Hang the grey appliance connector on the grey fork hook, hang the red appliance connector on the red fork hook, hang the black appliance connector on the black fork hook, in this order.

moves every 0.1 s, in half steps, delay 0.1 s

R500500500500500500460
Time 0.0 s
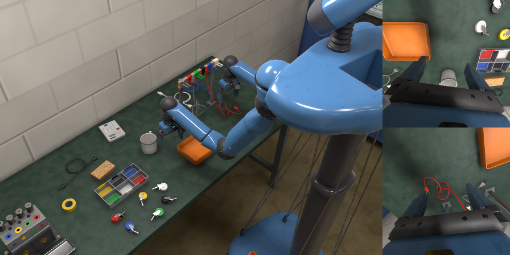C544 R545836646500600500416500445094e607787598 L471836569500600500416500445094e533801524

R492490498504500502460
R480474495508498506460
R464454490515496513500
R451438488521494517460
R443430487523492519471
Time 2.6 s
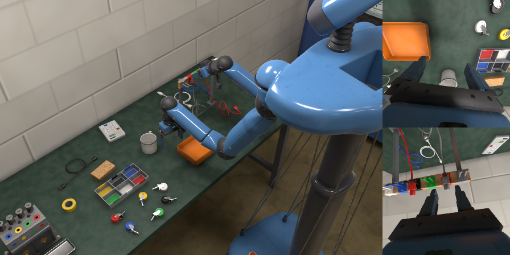C544 R502793643446565554429500430042e601788583 L471836569500600500416500445094e533801524

R481526519
R483520517
R487516513
R494508506
hold
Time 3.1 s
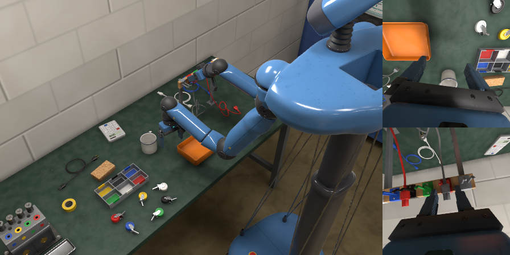C544 R497800648446565554429500430042e599786585 L471836569500600500416500445094e533801524

hold
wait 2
R500500500500500502460
R500500500500500502460
R502498502500500500460
hold
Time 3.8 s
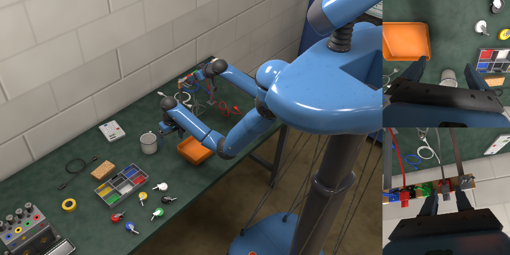C544 R497800648446564554429499430042e599786585 L471836569500600500416500445094e533801524

R500498500500500500466
hold
hold
hold
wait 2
R500486500
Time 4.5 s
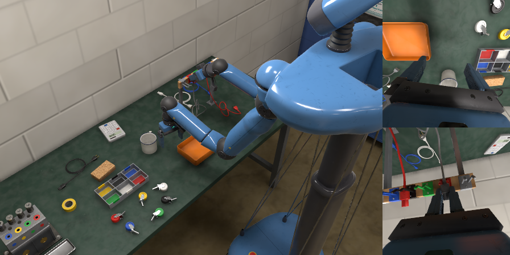C544 R497800648446564554429500429019e599786585 L471836569500600500416500445094e533801524

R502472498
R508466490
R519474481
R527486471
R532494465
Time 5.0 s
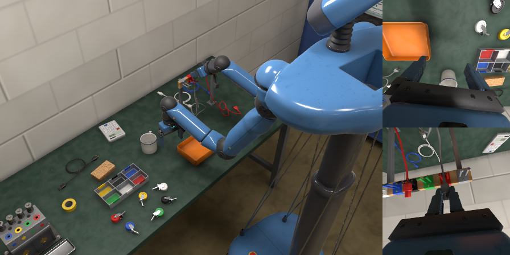C544 R500794645446564554429499429019e599787585 L471836569500600500416500445094e533801524

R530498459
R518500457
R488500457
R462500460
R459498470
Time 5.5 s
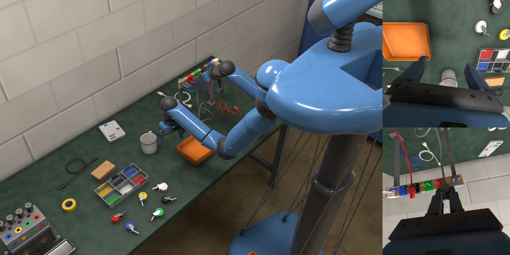C544 R502793634446564554429500430019e603791579 L471836569500600500416500445094e533801524

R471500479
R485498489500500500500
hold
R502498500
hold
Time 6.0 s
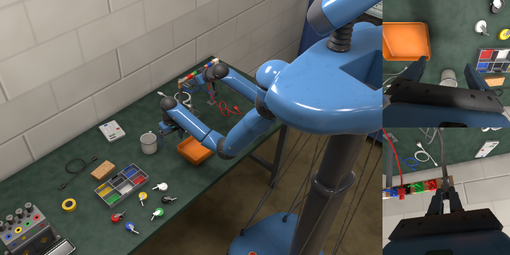C544 R497793630446565554429500430019e598788577 L471836569500600500416500445094e533801524

hold
hold
R489498512
R479498521
R475498527
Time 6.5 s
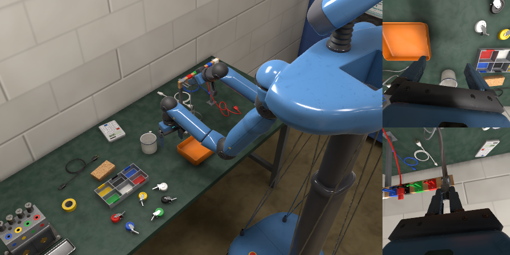C544 R495793632446564554429500430019e598788578 L471836569500600500416500445094e533801524

R475500527
R475502525
R479508521
R487516513
R494520506
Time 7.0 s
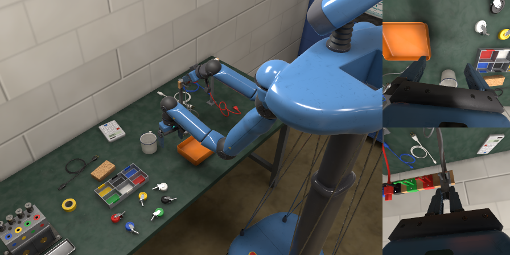C544 R489795638446565554429500430019e592782582 L471836569500600500416500445094e533801524

R500522500
R502522498
hold
R500504500
R500500500
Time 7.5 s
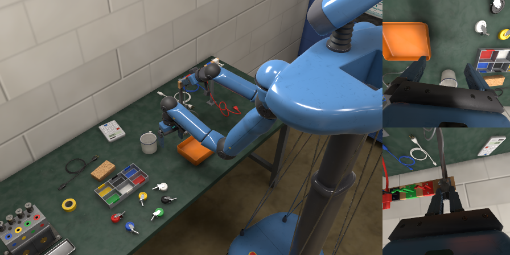C544 R488800639446564554429500430019e593782582 L471836569500600500416500445094e533801524

hold
R500500500500500500523
hold
hold
hold
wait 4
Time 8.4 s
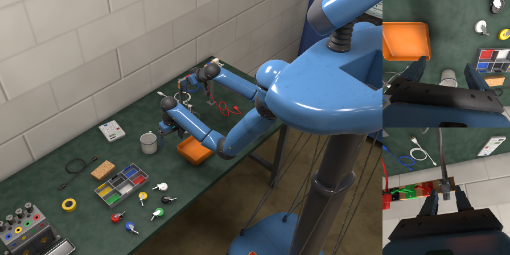C544 R488800639446564554429500430042e593782582 L471836569500600500416500445094e533801524

R511486488
R523474479
R535462472
R547456478
R560462509
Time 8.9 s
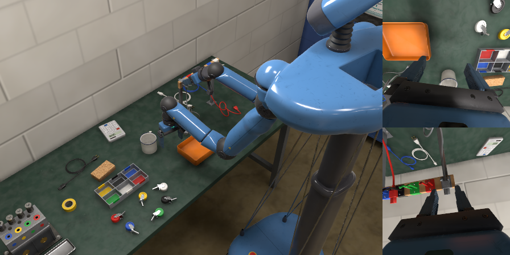C544 R493795635446564554429500430042e596785580 L471836569500600500416500445094e533801524

R568474545
R571482566
R571486572
R569488571
R567492565
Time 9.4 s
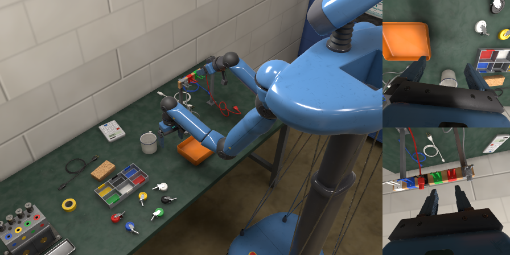C544 R511787646446564554429500430042e604791585 L471836569500600500416500445094e533801524

R557502555
R544512542
R519520517
R498522498
R490514492
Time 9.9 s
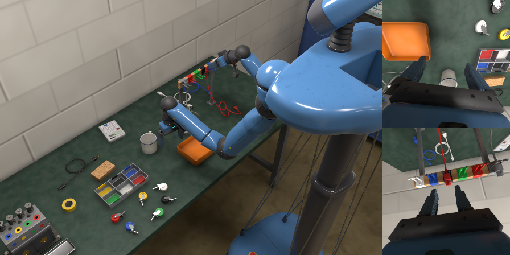C544 R524789659446564554429500430042e612794589 L471836569500600500416500445094e533801524

hold
hold
hold
L502498500
hold
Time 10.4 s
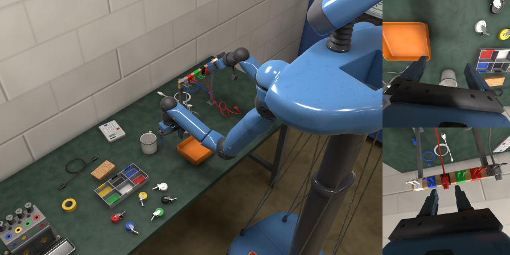C544 R522791657446564554429500430042e612794589 L471836569500600500416500445094e533801524

R496506506
R485518517
R477526525
R475530527
R477528523
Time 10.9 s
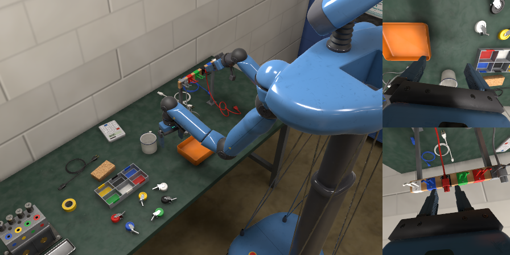C544 R519794661446565554429500430042e611793590 L471836569500600500416500445094e533801524

R481524519
R487514513
hold
hold
R500500498
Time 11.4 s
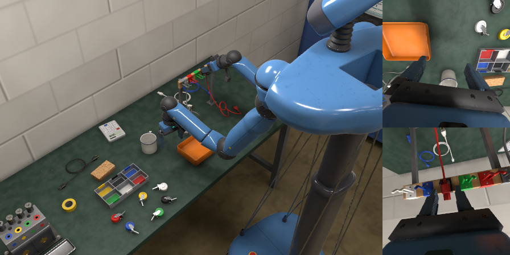C544 R515800666446564554429500430042e609791592 L471836569500600500416500445094e533801524

hold
R500500500500500500460
R500500500500500500460
R500500500500500500460
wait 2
R500498498500500500472
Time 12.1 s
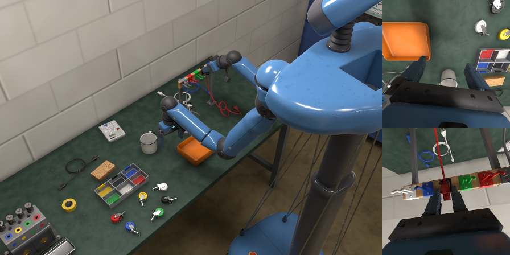C544 R515800665446564554429500430021e609791592 L471836569500600500416500445094e533801524

hold
hold
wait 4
R502484500
R504468498
R511468488
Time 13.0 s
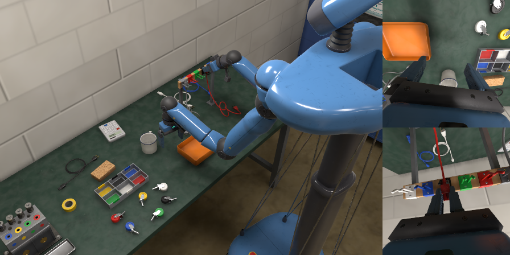C544 R515799665446564554429500430019e608791592 L471836569500600500416500445094e533801524

R521474479
R530486469
R534494464
R524500457
R506500450
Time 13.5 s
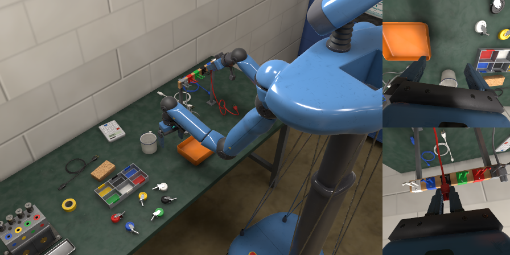C544 R521793659446564554429500430019e611794589 L471836569500600500416500445094e533801524

R475500447
R447498445
R437498447
R442498451
R456500462
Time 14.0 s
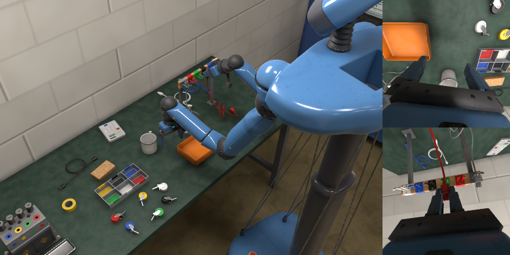C544 R513793645446565554429500430019e608794583 L471836569500600500416500445094e533801524

R471498475
R487498487
hold
hold
hold
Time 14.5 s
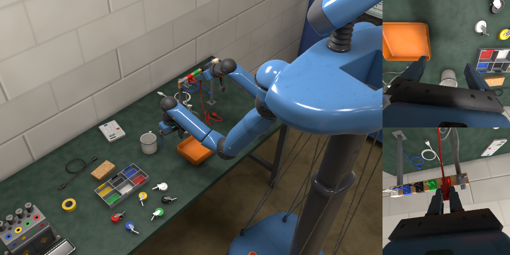C544 R506793639446564554429500430019e604791581 L471836569500600500416500445094e533801524

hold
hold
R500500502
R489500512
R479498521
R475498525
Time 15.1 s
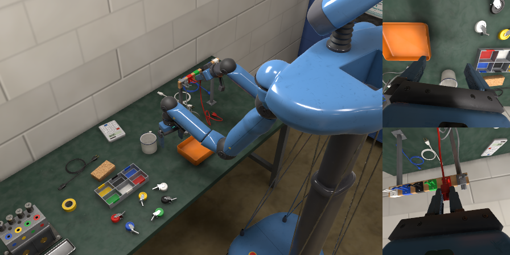C544 R505793640446564554429500430019e603791581 L471836569500600500416500445094e533801524

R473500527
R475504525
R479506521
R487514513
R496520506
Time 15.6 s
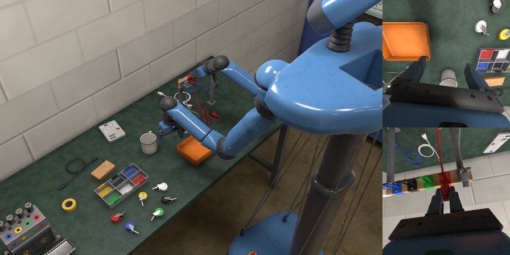C544 R498794647446565554429500430019e598785585 L471836569500600500416500445094e533801524

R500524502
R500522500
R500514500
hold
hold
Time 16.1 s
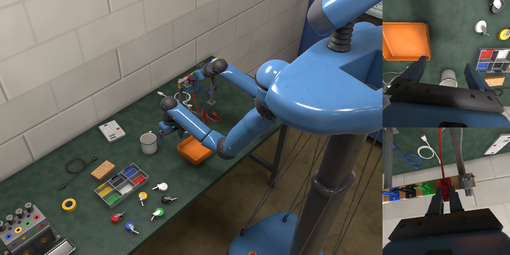C544 R497800648446564554429500430019e599786585 L471836569500600500416500445094e533801524

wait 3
R502498498
hold
R500498500
R500498500
hold
R500500500500500500519
hold
hold
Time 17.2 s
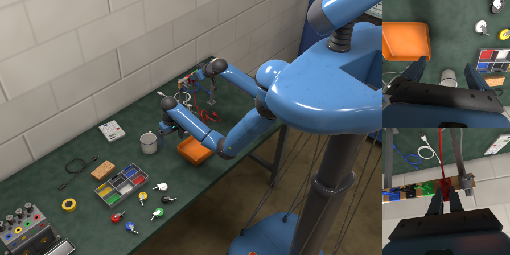C544 R497800648446565554429500430019e599786585 L471836569500600500416500445094e533801524

hold
hold
hold
hold
hold
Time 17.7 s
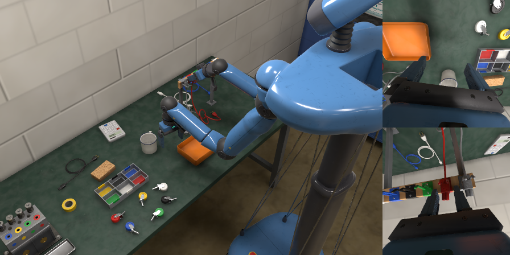C544 R497800648446564554429500430038e599786585 L471836569500600500416500445094e533801524

R511488488 L495502484500492500500
R523474479 L490504467500484500500
R534464470 L486504451500478500500
R546460470502500500500 L483506437502472500500
R560470495506500502500 L481508429502466500500
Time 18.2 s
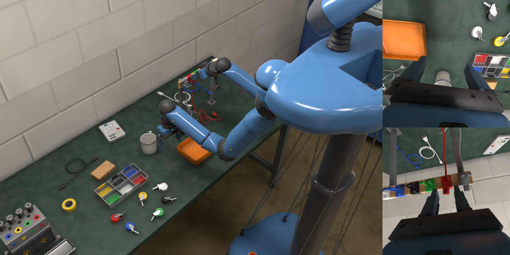C544 R502795644446564554429500430038e601789583 L469837563500600500422500437094e533802522

R575484524508500504500 L478508425500464500500
R582494544510500506500 L476508425500464502500
R581498554512500507500 L478508425500462502500
R581496556514500509500 L478506425500462500500
R581490554516500509500 L478504425500464500500
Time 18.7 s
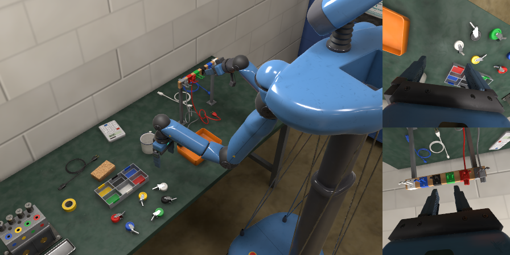C544 R521790650443557559429502429038e615798583 L463839542499600501448501415094e534804513

R580490552516502509500 L478504425500464500500
R576492552515502511500 L478502425500464500500
R568496547514500509500 L478498427498462500500
R556498541510500506500 L479494429498462500500
R541498530508500506500 L479492431500464500500
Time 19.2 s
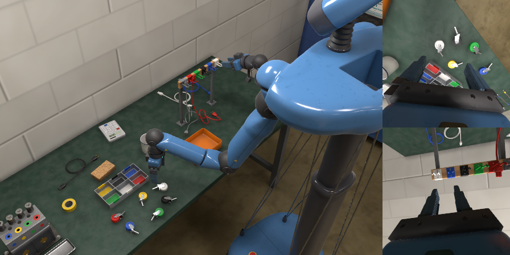C544 R542788664439544566429505430038e630804582 L457840522499600502481501402094e533804507

R527498519 L477492431500464500500
R514498509 L477492429500464500500
R504500502502502500500 L479490429500464500500
L479486433500462500500
R500500500500500500500 L479484433498462500500
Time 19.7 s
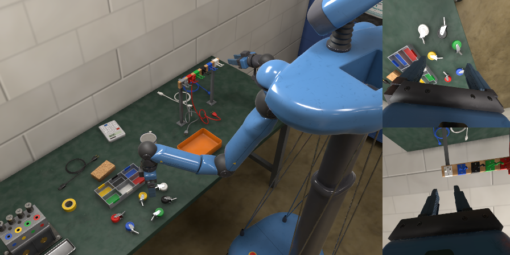C544 R549788669438539568428506430038e634805581 L451838502499600502516502401094e528802501

L481484433498464500500
L481482433500464500500
L481482433500464500500
L481480433500464500500
L481480433500462498500
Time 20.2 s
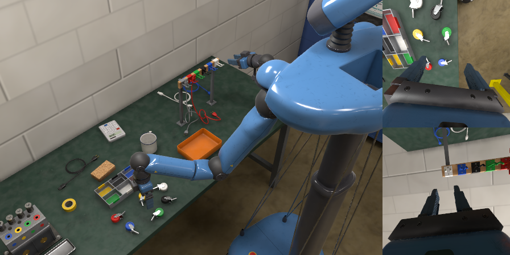C544 R549788669438539568428506430038e634805581 L445833484499600501549502413094e521799495

L483478433500462498500
L483478431500464500500
L485478431500464500500
L485476429500464500500
L487474429500464500500
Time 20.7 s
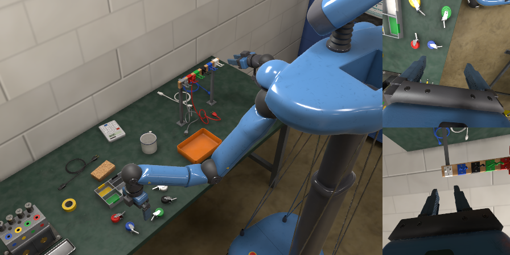C544 R549788669438539568428506430038e634805581 L440828465500600502577502436094e514793486

L487472429500462500500
L489472429500462498500
L490470427500464498500
L492468426500464500500
L494466426500464500500
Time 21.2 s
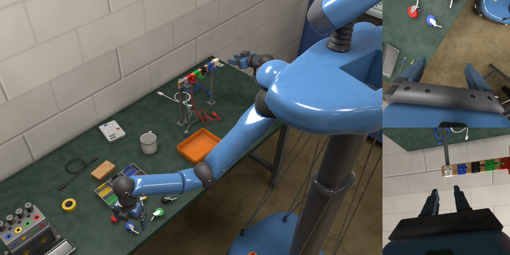C544 R549788669438539568428506430038e634805581 L437820445500600502594501466094e507784476

L494466426500464500500
L494466426500464500500
L496466428500464500500
L495470434500468500500
L495474442500472500500
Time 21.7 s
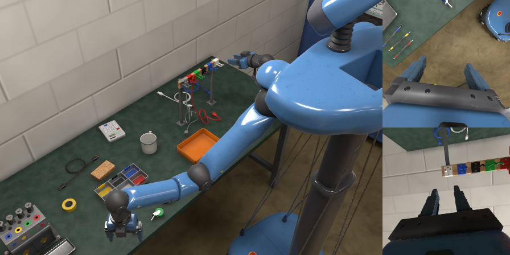C544 R549788669438539568428506430038e634805581 L435811425500600503600500501094e502773463

L496480458500478500500
L497486472500486500500
L499492486500494500500
hold
hold
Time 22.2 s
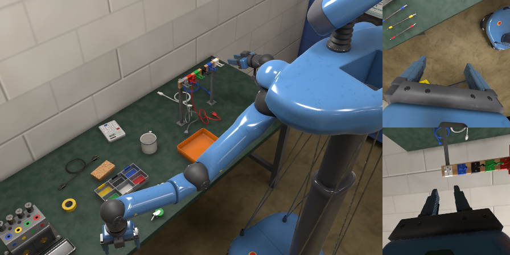C544 R549788669438539568428506430038e634805581 L434807414500600504598500518094e500764457

hold
B499502498
B498506493
B497510488
B496513484
B494517480
